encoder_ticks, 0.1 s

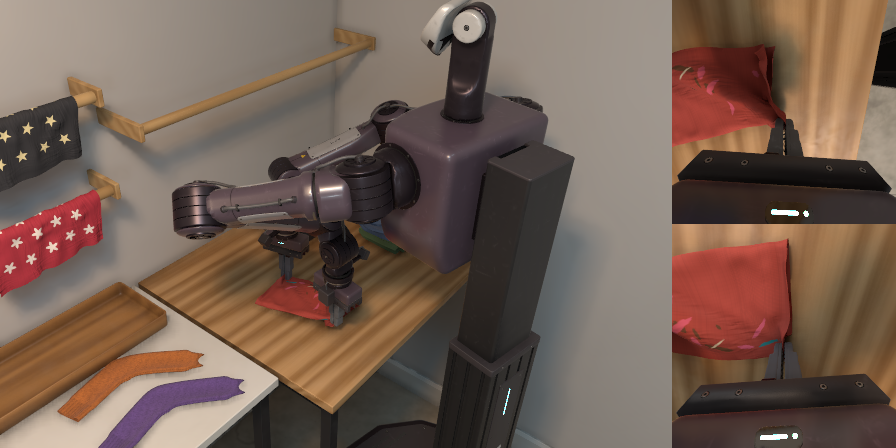R joints 78 -16 -112 54 -67 5 48, 443 132 815, -5 4 -100, 91 41 -3, 3. L joints 77 50 -123 140 -63 -41 87, 206 162 842, 5 -4 -100, -100 -7 -4, 2. Torso joints 770. Base. Camera -626 895 1822, 63 -55 -54, -64 -77 3
2937,1867,773,2660,1290,2107,2596,3,2919,2614,653,3644,1331,1587,3037,2,770,0,0,2048

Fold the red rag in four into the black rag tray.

2935,1867,772,2658,1292,2106,2596,0,2898,2584,661,3647,1309,1547,3153,0,770,0,0,2048
